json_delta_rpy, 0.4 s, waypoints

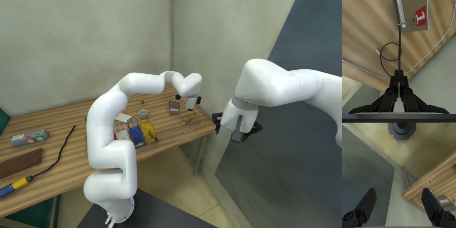R 389 -48 303, 0 0 -100, 0 100 0, 89. L 700 191 128, 28 7 -96, 96 6 28, 2. Camera -25 33 714, 69 29 -66, 39 -92 0

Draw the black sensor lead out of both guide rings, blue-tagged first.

{"right": {"position": {"x": 0.0, "y": -0.1, "z": 0.0}}, "left": {"position": {"x": -17.4, "y": -45.2, "z": 32.8}, "rotation": {"roll": -7.1, "pitch": 0.3, "yaw": -7.7}, "grip": 0.00}}
